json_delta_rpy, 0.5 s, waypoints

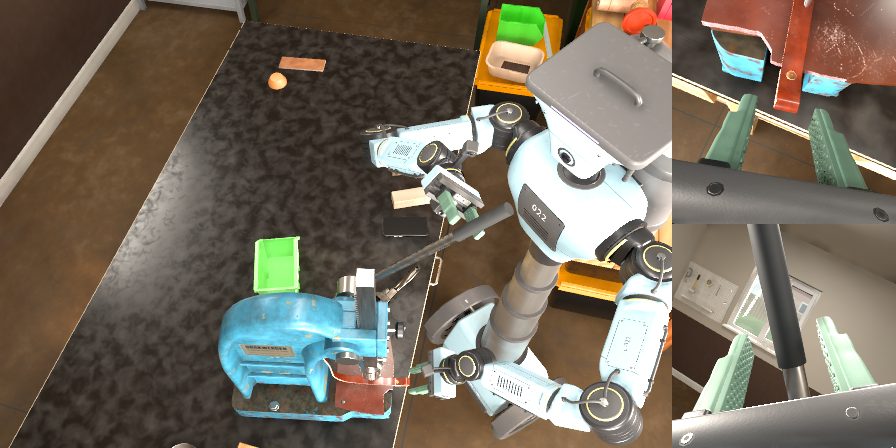R 397 58 685, 36 87 34, 59 -49 64, 51. L 511 111 104, 53 -36 -77, -55 -84 1, 42. Camera 797 441 1537, -20 -50 -84, -87 48 -8

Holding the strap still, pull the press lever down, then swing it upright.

{"right": {"position": {"x": 15.0, "y": 34.2, "z": 14.7}, "rotation": {"roll": 0.2, "pitch": 0.0, "yaw": -0.1}, "grip": 0.41}, "left": {"position": {"x": 15.2, "y": -10.2, "z": -21.7}, "rotation": {"roll": 0.0, "pitch": 0.0, "yaw": -0.1}, "grip": 0.34}}
